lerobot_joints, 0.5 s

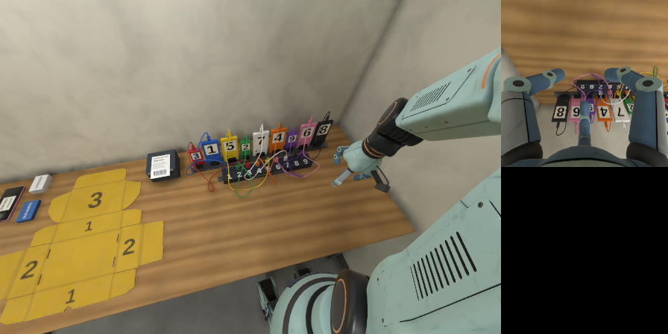R joints 34 -2 133 18 35 -108, 293 -171 1006, 17 1 -99, 49 86 9, 67, tips 0 -41 144, 36 21 144, -36 21 144. Torso joints 270. Base. Camera 43 192 1509, 56 -14 -82, -24 -97 0
{"j1.pos": 34.2, "j2.pos": -2.4, "j3.pos": 133.4, "j4.pos": 18.1, "j5.pos": 35.5, "j6.pos": -107.7, "grip.pos": 47, "thumb_x.pos": 0.0, "thumb_y.pos": -41.4, "thumb_z.pos": 143.9, "index_x.pos": 36.4, "index_y.pos": 20.5, "index_z.pos": 143.5, "middle_x.pos": -35.9, "middle_y.pos": 21.0, "middle_z.pos": 143.8, "t1.pos": 269.7, "forward.pos": 0.0, "left.pos": 0.0, "turn_left.pos": 0.0}

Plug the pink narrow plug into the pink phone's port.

{"done": true}
